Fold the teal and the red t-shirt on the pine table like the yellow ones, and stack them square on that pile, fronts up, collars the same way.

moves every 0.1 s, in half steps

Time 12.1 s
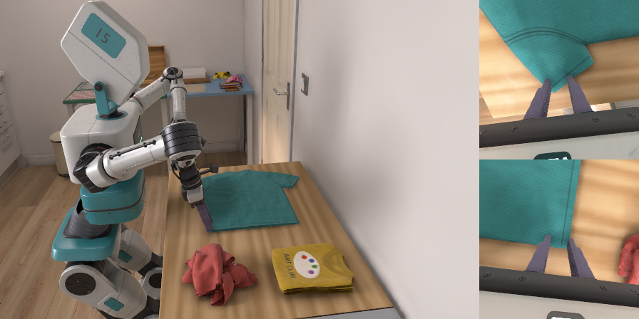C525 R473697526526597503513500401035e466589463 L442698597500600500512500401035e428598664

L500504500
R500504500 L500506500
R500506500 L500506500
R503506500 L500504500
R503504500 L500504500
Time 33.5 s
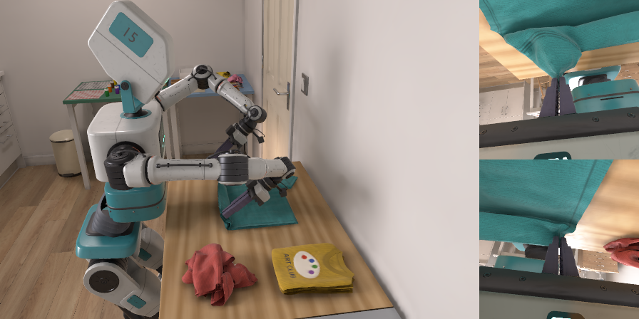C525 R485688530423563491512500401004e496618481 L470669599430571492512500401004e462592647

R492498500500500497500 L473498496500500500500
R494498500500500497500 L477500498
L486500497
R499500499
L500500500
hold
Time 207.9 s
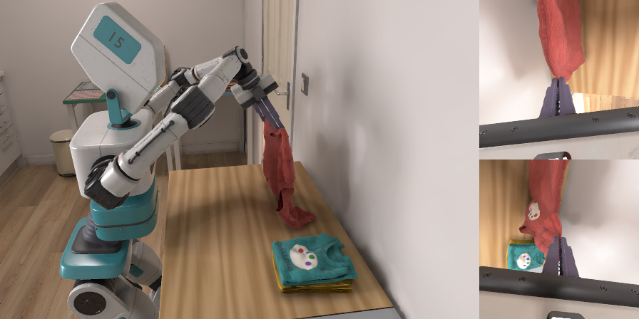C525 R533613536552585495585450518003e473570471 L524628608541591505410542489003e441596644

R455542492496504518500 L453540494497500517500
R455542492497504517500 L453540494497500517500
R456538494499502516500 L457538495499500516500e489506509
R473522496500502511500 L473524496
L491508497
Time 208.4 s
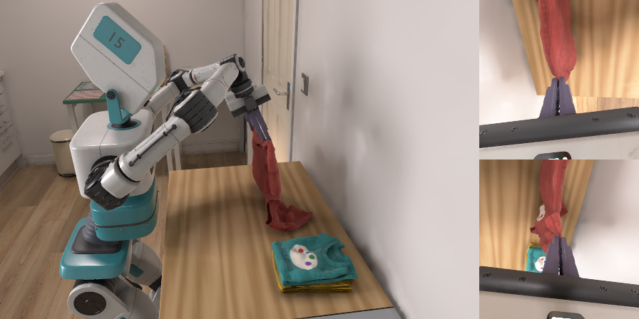C525 R523622535540591493591461516003e475572469 L515637607531595504406531488003e438598647

hold
R500500500
R499502499 L500500500
R486516497497500506500 L484514499499500507500
R469532495496502513500 L466532495497500514500
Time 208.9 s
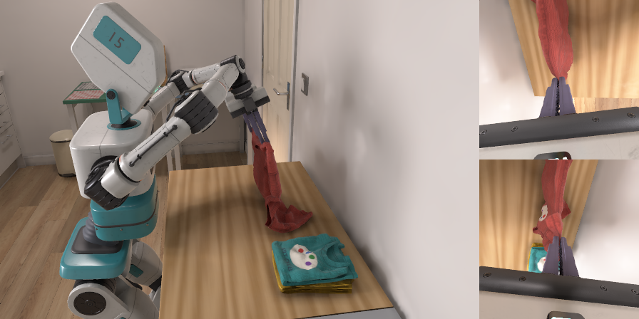C525 R521624535537592492592464516003e475573469 L512639606528596504405528488003e438599647

R457542492497504517500 L456542494496500516500
R455542492499504518500 L452542495496500516500
R455540492500506517500 L453542494499500516500
R456540494500506517500 L455542492499500516500
R456540494499504518500 L456542494497502514500
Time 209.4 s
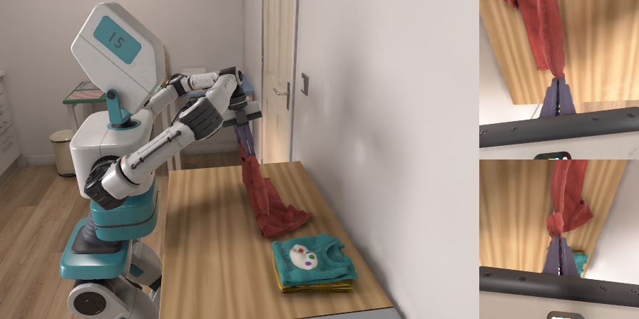C525 R509636533522597490597479512003e478576467 L500651604514599502402514488003e435603650

R456540494499504518500 L455540495497500514500
R456538494500506517500 L456538494499500516500
R457538495500506517500e507510493 L459536494499500516500
R459538494500504517500 L460536495497500514500
R459538494499504516500 L460536495497500514500
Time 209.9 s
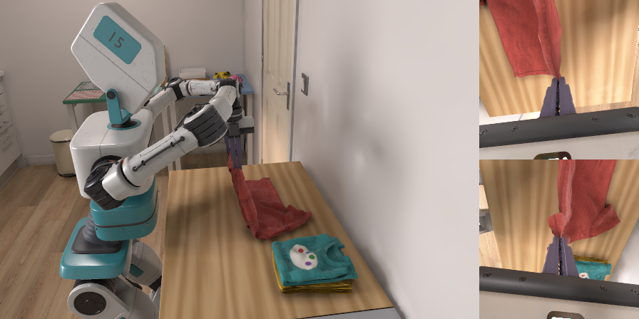C525 R497646531506599489600494508003e481580465 L488661603501600500401501488003e433607652

R459536494499506516500 L462534494497500514500e492508506
R460534495502506516500 L463532495499500513500e489502506
R462534496502504516500 L465530496497500511500e493510504
R463534495502504516500 L466530495497500511500e493510504
R463532495502506516500 L466530495499500513500e497510503
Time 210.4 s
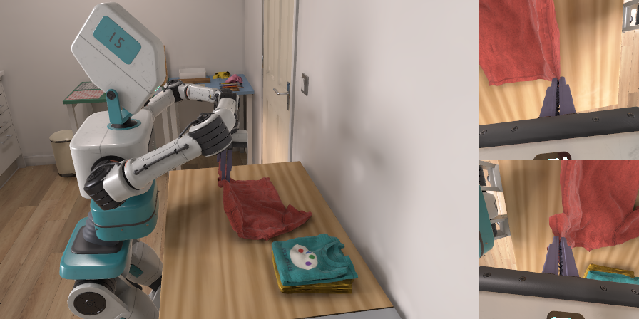C525 R487656530492599490600509503003e484585462 L478670602490599498401489488003e430609654

R465532494503506514500 L469528495499500513500
R466530495503506514500 L469526495497500511500
R466530495503506514500 L469526495497500511500
R467528496502506513500 L470526496499500510500
R469528495502506513500 L472526498499500510500
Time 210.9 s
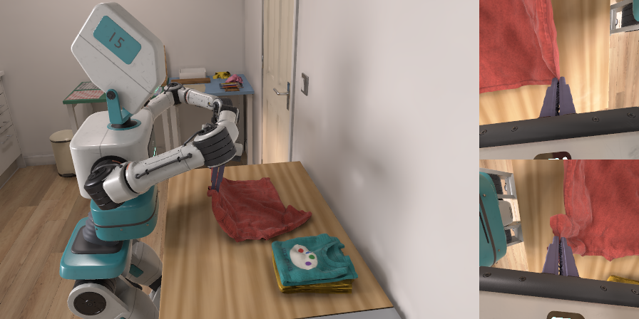C525 R478664529479598493598521498003e486591459 L470677601479598497403479488003e430613654

R470526496504506513500 L475522498499500510500
R470526496504506513500 L476522496499500510500
R472524495503506511500 L476520496499500510500
R473524496503506511500 L475520498499500510500
R473524496503506511500 L476520496499500510500
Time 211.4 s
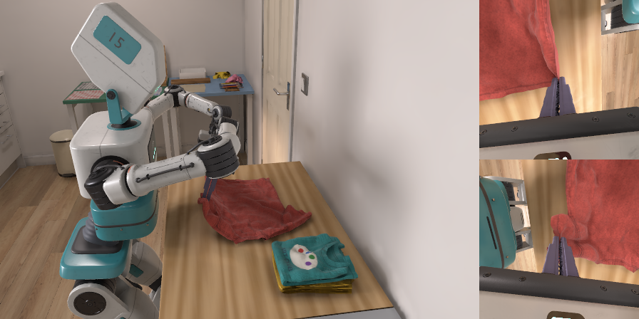C525 R470671528468595498595531493003e488597455 L463683600470595496405470488003e429615655

R476522496504506510500 L479518496500500508500
R476520496504506510500 L479516496499500507500
R476520496503506508500 L480516497499500507500
R477520498503504508500 L482516499499500507500
R480518497503504508500 L483514497499500507500
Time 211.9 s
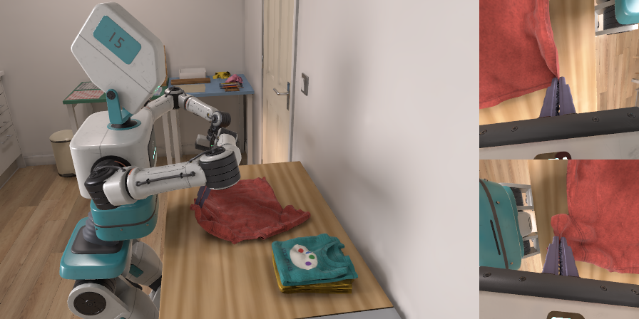C525 R463677527461592503591539490003e489602451 L458688599464593495408464488003e429617655

R486512497503504506500 L489510497
hold
hold
hold
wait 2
R507500501500494500500 L504500501500500503500
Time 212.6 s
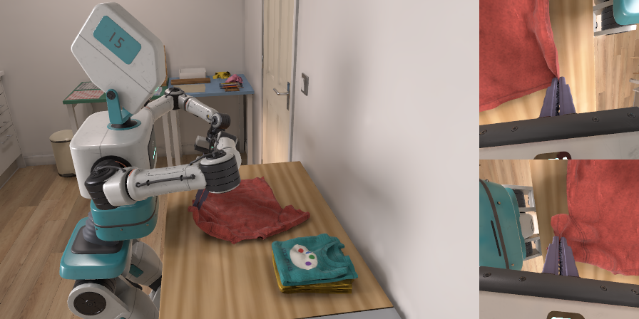C525 R462678527459591505591541489003e489604449 L457689599463593495408463488003e429618655

R517500503500490503500 L507500501
R521500504500488503500 L507500501500502503500
R523500505500486503500 L507500501500502503500
R526500505500484503500 L510500501499500504500
R527500504500484503500 L511500503
